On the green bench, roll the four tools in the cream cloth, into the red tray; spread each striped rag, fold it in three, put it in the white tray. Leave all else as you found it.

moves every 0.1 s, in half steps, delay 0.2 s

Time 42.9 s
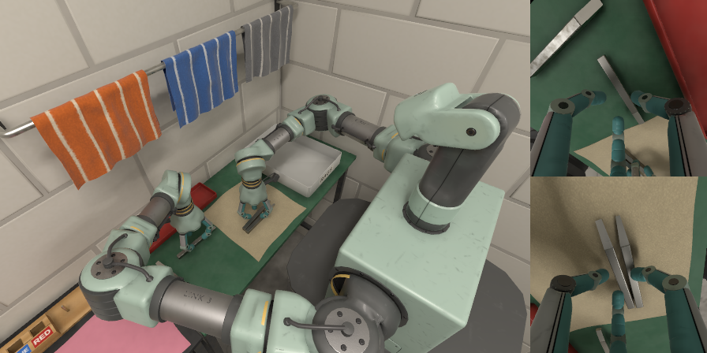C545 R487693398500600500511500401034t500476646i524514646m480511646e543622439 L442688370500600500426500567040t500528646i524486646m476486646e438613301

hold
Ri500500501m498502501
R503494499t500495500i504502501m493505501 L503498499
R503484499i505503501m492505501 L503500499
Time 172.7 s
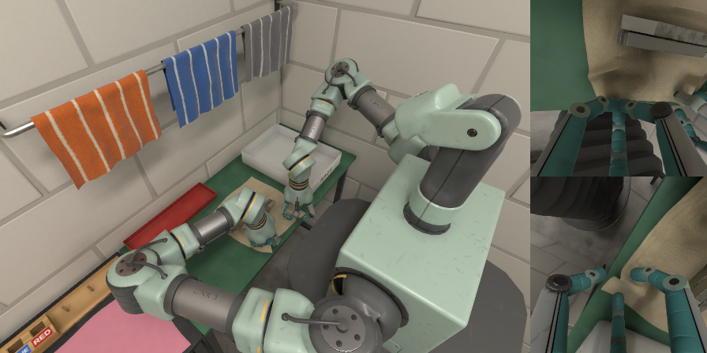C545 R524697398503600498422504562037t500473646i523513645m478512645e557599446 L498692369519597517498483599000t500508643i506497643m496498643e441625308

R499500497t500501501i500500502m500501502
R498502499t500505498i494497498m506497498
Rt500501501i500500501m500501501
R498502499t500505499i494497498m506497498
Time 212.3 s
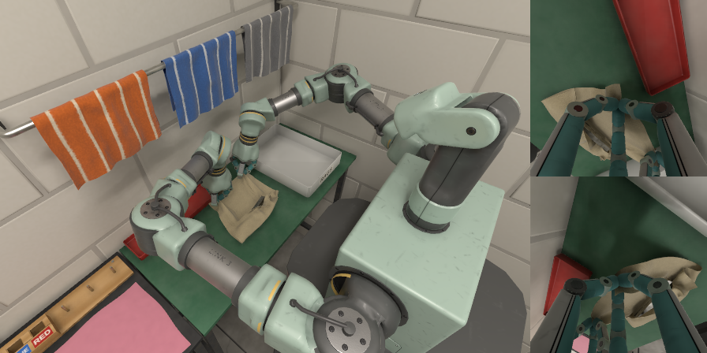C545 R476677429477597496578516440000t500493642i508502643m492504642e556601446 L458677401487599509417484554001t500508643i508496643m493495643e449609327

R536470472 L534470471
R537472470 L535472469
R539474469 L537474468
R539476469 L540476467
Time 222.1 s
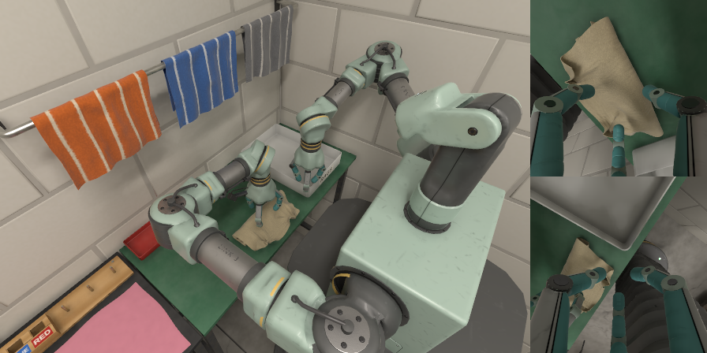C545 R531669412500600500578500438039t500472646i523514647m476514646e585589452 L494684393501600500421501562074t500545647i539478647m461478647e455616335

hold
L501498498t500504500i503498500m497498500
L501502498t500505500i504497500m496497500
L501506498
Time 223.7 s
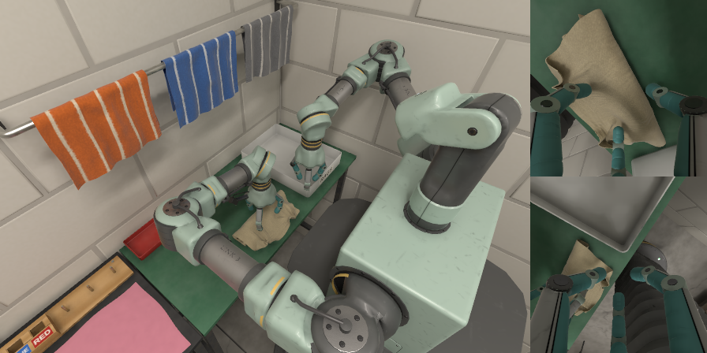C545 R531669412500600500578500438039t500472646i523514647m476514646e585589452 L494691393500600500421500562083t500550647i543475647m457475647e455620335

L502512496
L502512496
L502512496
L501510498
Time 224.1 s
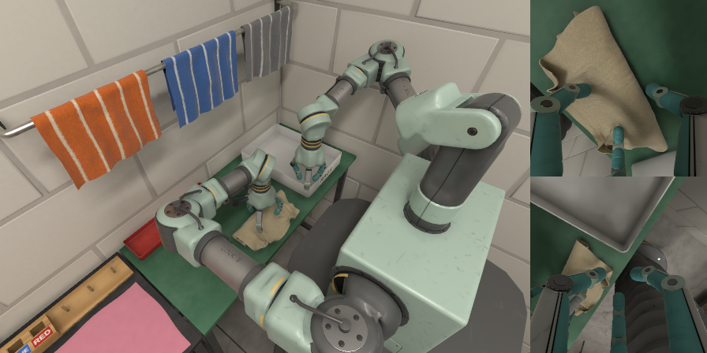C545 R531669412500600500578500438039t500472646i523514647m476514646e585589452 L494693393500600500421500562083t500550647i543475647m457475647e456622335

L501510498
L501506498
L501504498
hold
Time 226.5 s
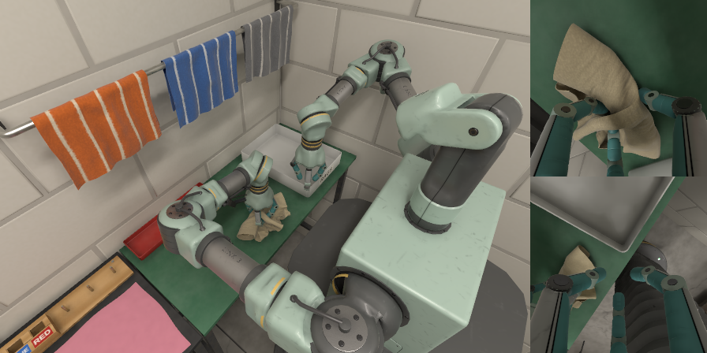C545 R531669412500600500578500438039t500472646i523514647m476514646e585589452 L492695395499600500421499562036t500537646i512483641m488483642e456623336

Li489517492
hold
Lt500473491i491516493m509516493
L499502497t500472490i489516492m510517492
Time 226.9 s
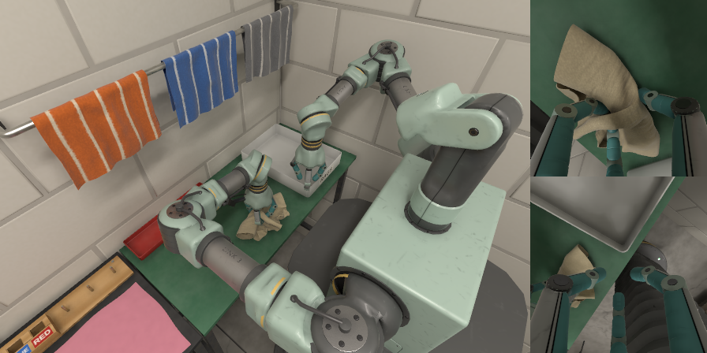C545 R531669412500600500578500438039t500472646i523514647m476514646e585589452 L491695395499600501421499562035t500536647i511484641m489483641e456623336

Lt500471489i488517491m511517491
Lt500470489
hold
Lm512518491
Li488518491
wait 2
Lt500472491i488513493m510516493
Lt500482495i498507499m499510499
L500500496t500495499i512498504m485502504
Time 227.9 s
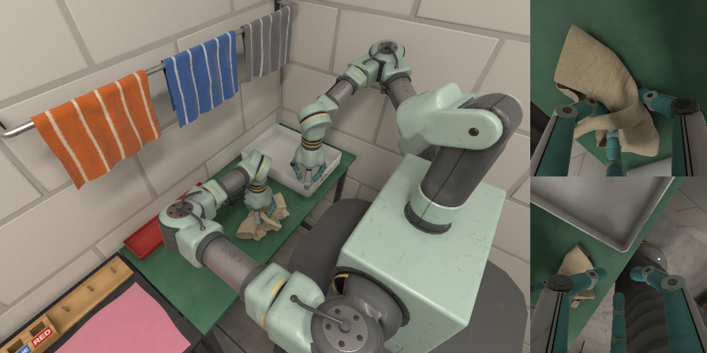C545 R531669412500600500578500438039t500472646i523514647m476514646e585589452 L491695396499600501421499562035t500535647i510482642m490482642e456623336

Lt500499500i518496505m481499505
L502500494t500502500i524498504m477499504
L505502493i523501502m480500502
L508500492t500505499i520501500m483500500
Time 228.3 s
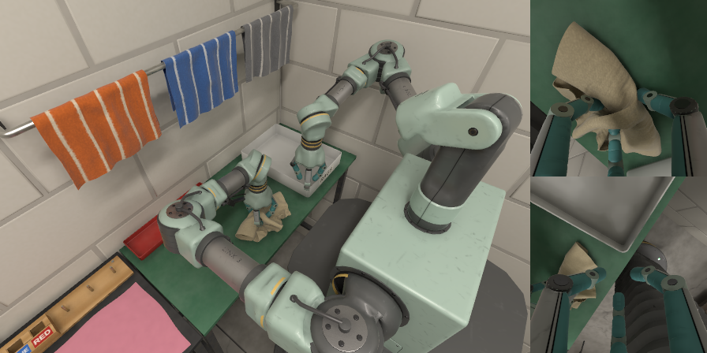C545 R531669412500600500578500438039t500472646i523514647m476514646e585589452 L491695395500600500422499562055t500537647i528479646m470480647e456623336

Li515501500m488499500
L505498493t500507500i512499500m490497500
L505498493t500504500i502498500m501498500
L505498493t500504500i497497500m503497500
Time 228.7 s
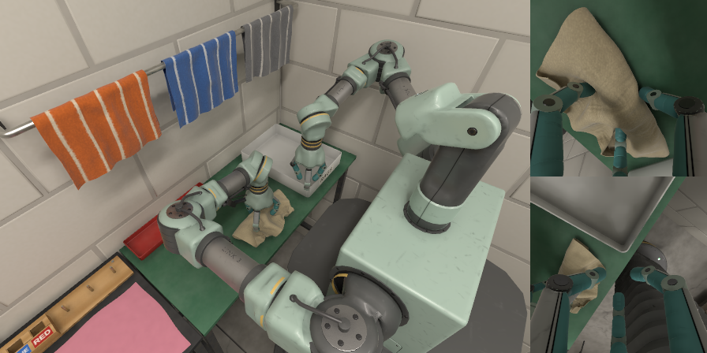C545 R531669412500600500578500438039t500472646i523514647m476514646e585589452 L492696395500600500421499562076t500541646i544480646m457480647e456623336

L505500493t500502500i494498500m505498500
L505500493t500504500i497497500m500498500
L505502493m499499500
L505502493t500505500i503497500m496497500
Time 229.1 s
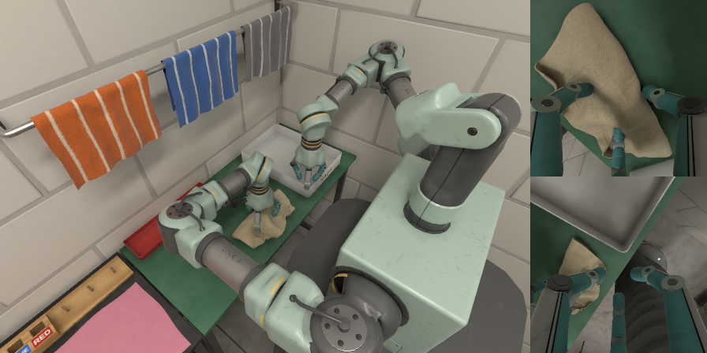C545 R531669412500600500578500438039t500472646i523514647m476514646e585589452 L493696394500600500421499562077t500546646i541477646m459477647e456623336

L505504493m496497500
L507502494t500505500i506496500m493495500
L507502494i506496500
L508502492t500505500i508495500m492495500
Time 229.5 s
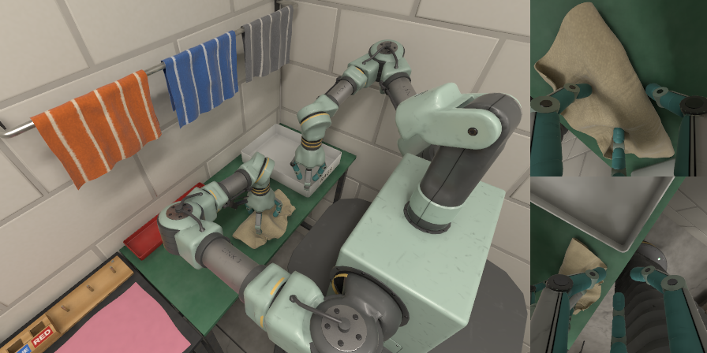C545 R531669412500600500578500438039t500472646i523514647m476514646e585589452 L493696394500600500421500562085t500551646i543475646m456475646e456624335

L506500492i507496500m493495500
Li505496500m494496500
L502502494
Li502497501
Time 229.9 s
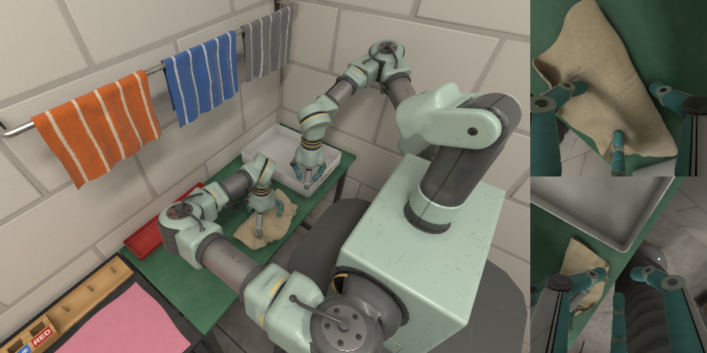C545 R531669412500600500578500438039t500472646i523514647m476514646e585589452 L494696393500600500421500562099t500555646i550472646m449470646e456624335

Li502498501m500499500
Li501498501m501500500
Lm502501500
Li500498500
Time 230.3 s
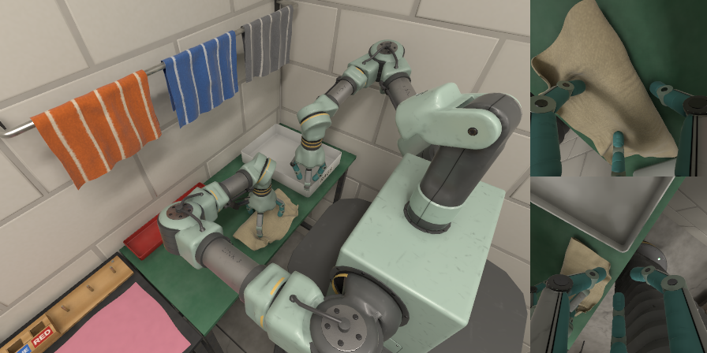C545 R531669412500600500578500438039t500472646i523514647m476514646e585589452 L494696393499600500421500562100t500556646i551471647m448470646e456624336

Li500499500m502502500
Li499499500m503502500
L502496496m503502501
L502494496i499499500m503502501
L502488496i498499500
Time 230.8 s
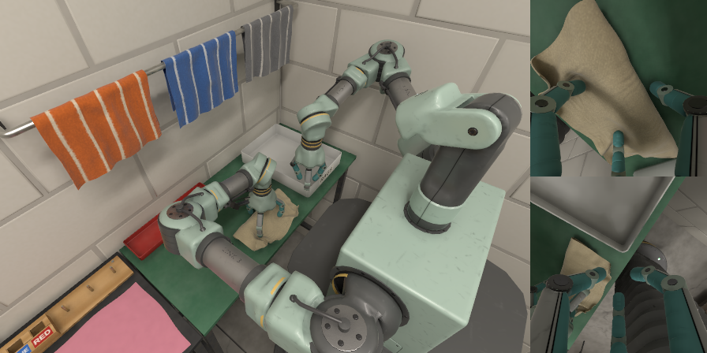C545 R531669412500600500578500438039t500472646i523514647m476514646e585589452 L494696393500600500422500562098t500556646i550471647m451471646e456624336

L502480496
L502472496i499501500
L500466496m499500500
L500464496
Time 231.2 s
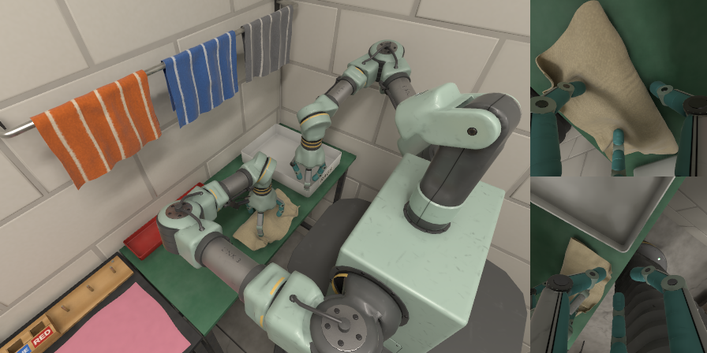C545 R531669412500600500578500438039t500472646i523514647m476514646e585589452 L495694393500600500422500562096t500556646i549470647m452472647e456622335

L500466496i500501500
L502472496
L502476496
L502484496
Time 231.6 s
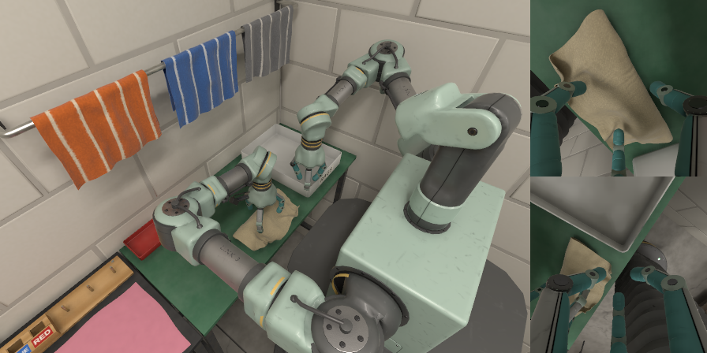C545 R531669412500600500578500438039t500472646i523514647m476514646e585589452 L494688392500600500421499562096t500556646i549471647m452472647e455618335

hold
hold
hold
L499496497500506500500t500496500i496502500m503501500
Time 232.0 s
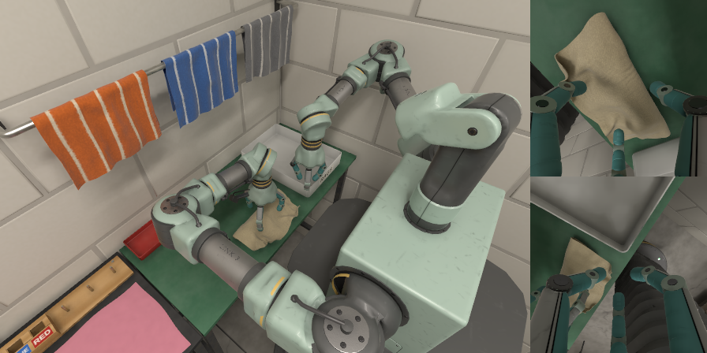C545 R531669412500600500578500438039t500472646i523514647m476514646e585589452 L495687392500600500421499562096t500556646i549472647m451472647e455617335

L499496497500512500500t500489500i490506500m510505500
L498494499500520500500t500489500i490506500
L498494499501526498500t500489500i490506500m510506500
L498494499501534498500t500498500i496502500m503502500
L498494499500538500500t500489498i486508497m514508497
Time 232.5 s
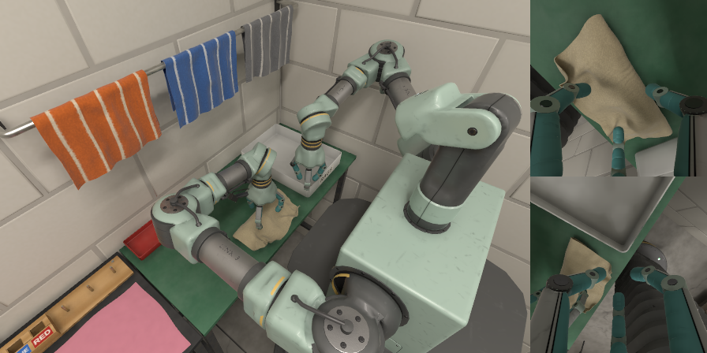C545 R531669412500600500578500438039t500472646i523514647m476514646e585589452 L494686392500600500428500569075t500545646i539477647m461477647e455616335

L499494497500540500500t500498500i498501500m503502500
L499494497500540500500t500489498i487508497m514508497
L498494499500540500500t500502501i503498501m497498501
L496494498500540500500
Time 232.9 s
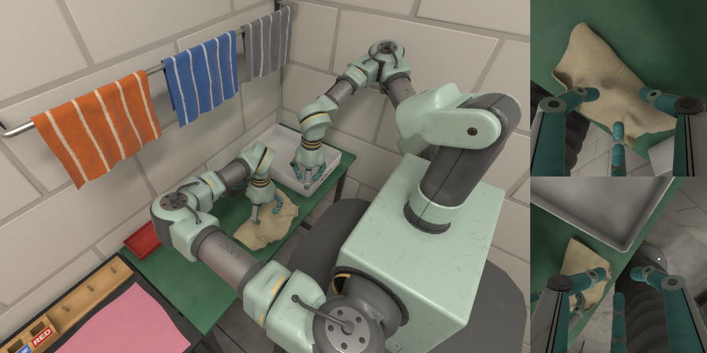C545 R531669412500600500578500438039t500472646i523514647m476514646e585589452 L494686393500600500443500582059t500538646i532481646m468481646e455614335

L498494499500540500500
L496494498500540500500
L498494499500540500500
L498494499500540500500
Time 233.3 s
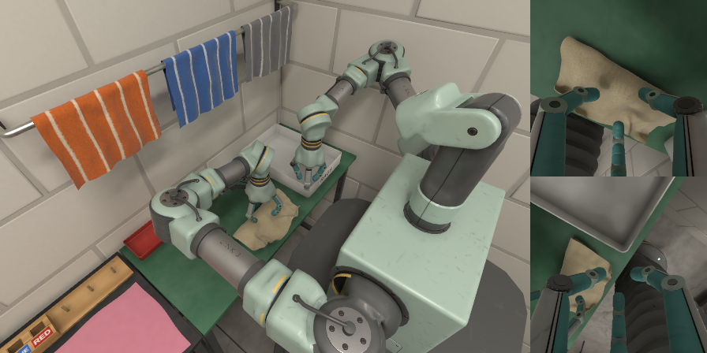C545 R531669412500600500578500438039t500472646i523514647m476514646e585589452 L493685393500600500467500595063t500540646i534480646m466480647e455612336

L498494499502542501500
L497496501502542501500
L496496498501542498500
L496496498500540500500
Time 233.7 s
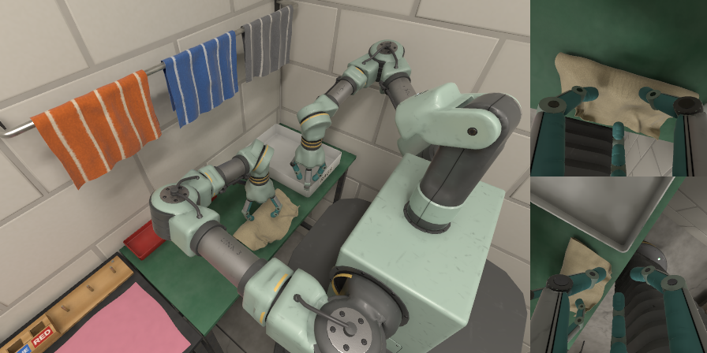C545 R531669412500600500578500438039t500472646i523514647m476514646e585589452 L493685393500600500489500599063t500540647i534480646m466480647e455610336

L496494498500540500500
L498494499500540500500
L497496501500540500500
L497498501500540500500
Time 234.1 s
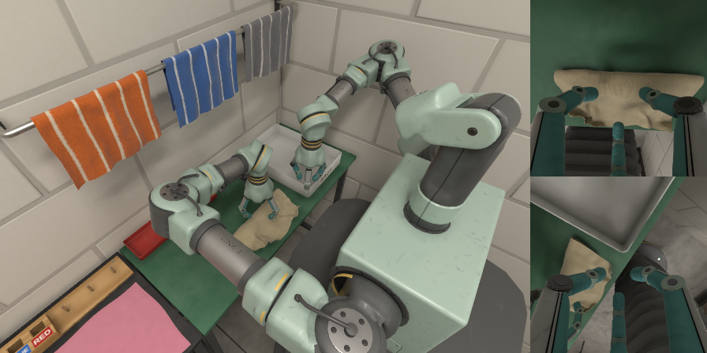C545 R531669412500600500578500438039t500472646i523514647m476514646e585589452 L492684394500600500513500599063t500540647i534480646m466480647e456608336

L498498499500540500500
L498496499501540498500
L498496499501540498500
L496496500502540501500
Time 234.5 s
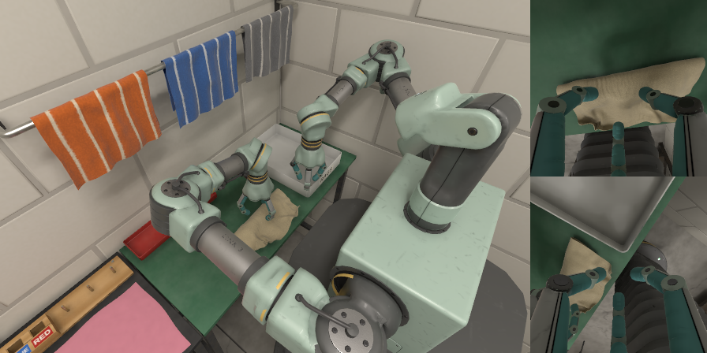C545 R531669412500600500578500438039t500472646i523514647m476514646e585589452 L492684394500600500536500593063t500540647i534480646m466480647e456606336

L496498500502540501500
L497498501500540500500
L498498499500540500500
L498498499500540500500
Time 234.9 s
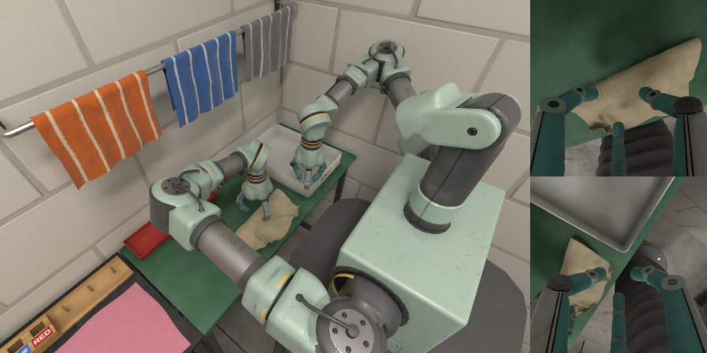C545 R531669412500600500578500438039t500472646i523514647m476514646e585589452 L491684395500600500558500582063t500540647i534480646m466480647e456605337

L496498498500540500500
L496498500500542500500
L496496500500542500500
L497498501502540501500
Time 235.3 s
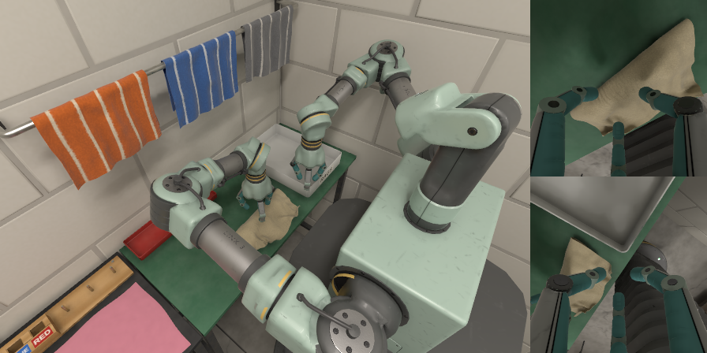C545 R531669412500600500578500438039t500472646i523514647m476514646e585589452 L491684395501600500575500566063t500540647i534480646m466480647e457604337

L497498501502540501500
L497498501500540500500
L496498500500540500500
L496498500500540500500
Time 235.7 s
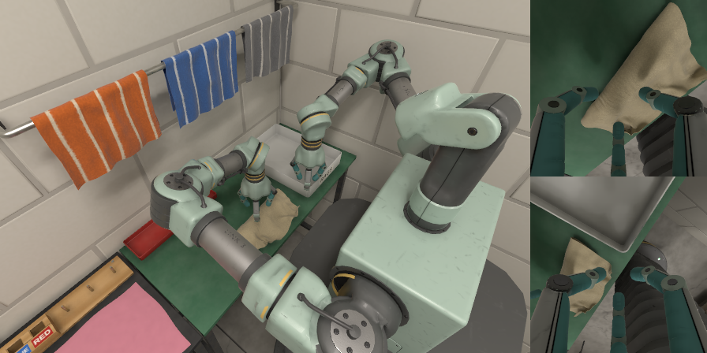C545 R531669412500600500578500438039t500472646i523514647m476514646e585589452 L490684396500600500589500545063t500540647i534480646m466480647e457603337

L496498500501540498500
L497498501501540498500
L498498499500540500500
L498498499502540501500
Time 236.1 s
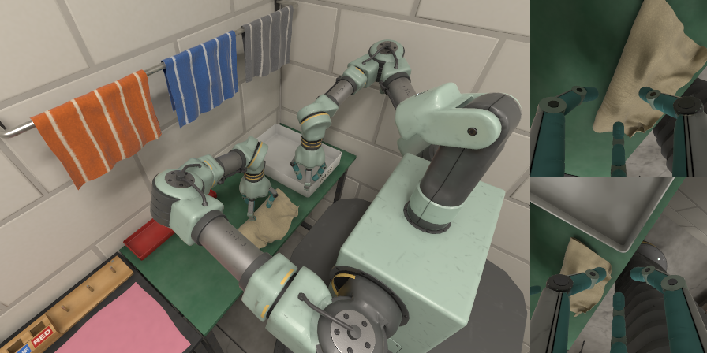C545 R531669412500600500578500438039t500472646i523514647m476514646e585589452 L489684396501600500597499522063t500540647i534480646m466480647e458602338

L497498501502542501500
L497498501500542500500
L496498500500540500500
L497500501500540500500
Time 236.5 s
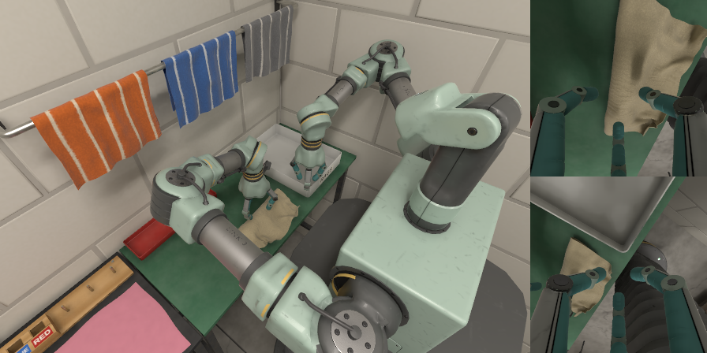C545 R531669412500600500578500438039t500472646i523514647m476514646e585589452 L489685397500600500600500495063t500540647i534480646m466480647e458601338

L497502501500540500500
L497504501500540500500
L498504499500540500500
L498504499502540501500
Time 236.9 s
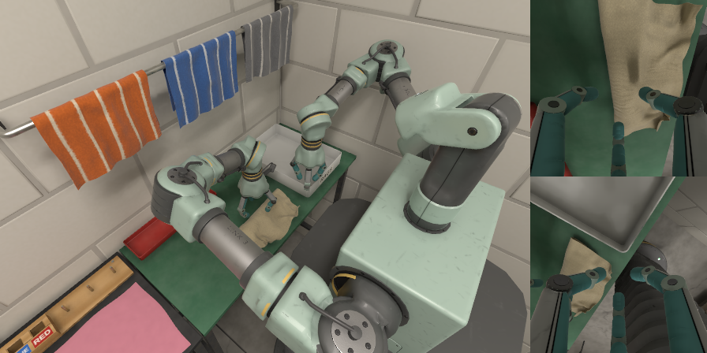C545 R531669412500600500578500438039t500472646i523514647m476514646e585589452 L488685397500600500597499474063t500540647i534480646m466480647e459601339

L498504499502538501500
L497504501500534500500
L498504499500528500500
L498504499500520500500
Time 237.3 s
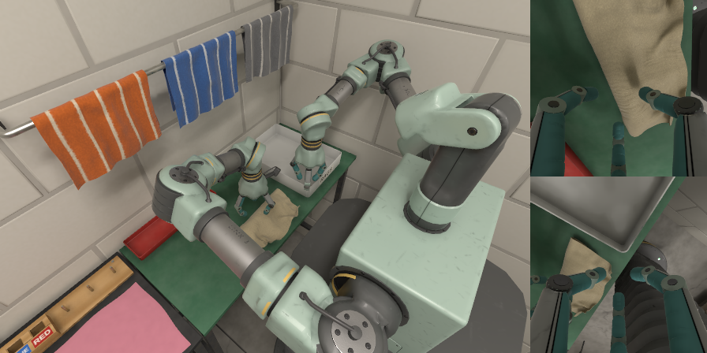C545 R531669412500600500578500438039t500472646i523514647m476514646e585589452 L488686398500600500588500452063t500540647i534480646m466480647e459601339

L499502497500512500500
hold
hold
hold
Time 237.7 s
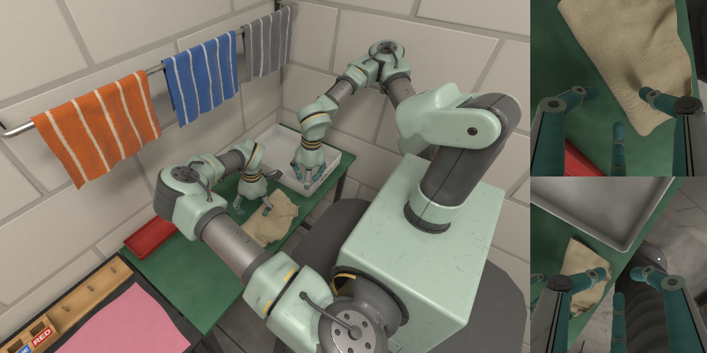C545 R531669412500600500578500438039t500472646i523514647m476514646e585589452 L487687398500600500582500442063t500540647i534480646m466480647e459601339

hold
L502500496
L502504496
L502510496
L502512496
L502512496
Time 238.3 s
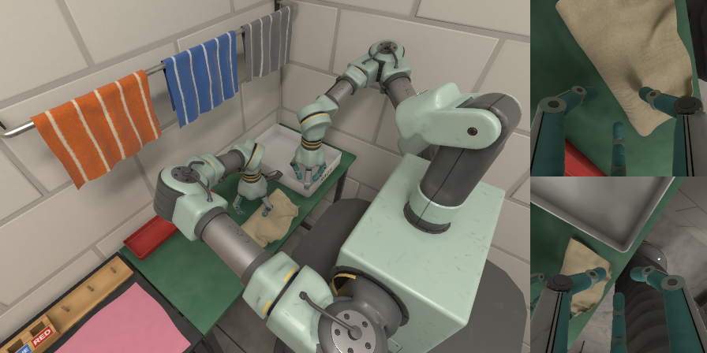C545 R531669412500600500578500438039t500472646i523514647m476514646e585589452 L487688398500600499581500442063t500540647i534480646m466480647e459602340

L503512497
L503512497
L504512495
L502512494
